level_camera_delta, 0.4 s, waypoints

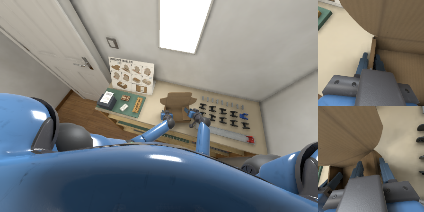R 253 830 390, -24 64 73, 94 35 0, 46. L 52 873 388, -10 71 70, 99 14 0, 20. Base. Head 9 63. Camera 1751, 0 89 46, 100 0 0

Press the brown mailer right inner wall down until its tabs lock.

R495518503499500468499 L497510505504498501500 B500500500
